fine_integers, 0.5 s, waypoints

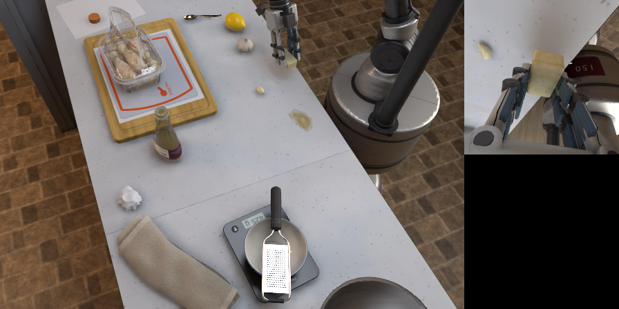R 323 49 81, -35 24 -91, -56 -83 0, 39. Camera 128 1020 1013, 19 -50 -84, -92 -39 2
32329,4942,8066,-28203,8646,6274,3934

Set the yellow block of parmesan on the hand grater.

28487,23733,13257,-28186,8630,6292,3659
